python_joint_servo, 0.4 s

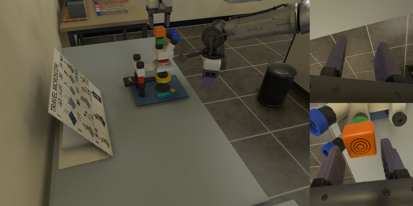R joints 92 2 -99 105 89 -81 14, 373 107 342, 0 0 -100, 100 -1 0, 55. L joints 76 91 -108 134 66 -67 21, 280 411 233, 0 0 -100, -45 -89 0, 44. Torso joints 463. Base. Camera 645 1016 694, -21 -74 -64, -96 27 -1
right.servo_j([1.604, 0.027, -1.731, 1.828, 1.562, -1.406, 0.240])
right.gripper.move(0.055)
left.servo_j([1.318, 1.587, -1.889, 2.336, 1.156, -1.164, 0.363])
left.gripper.move(0.044)
torso.move(0.463)
base.move(0.000, 0.000, 0.000)

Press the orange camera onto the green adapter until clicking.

right.servo_j([1.663, 0.277, -1.712, 2.058, 1.595, -1.427, 0.215])
left.servo_j([1.321, 1.589, -1.886, 2.339, 1.160, -1.169, 0.361])
torso.move(0.461)
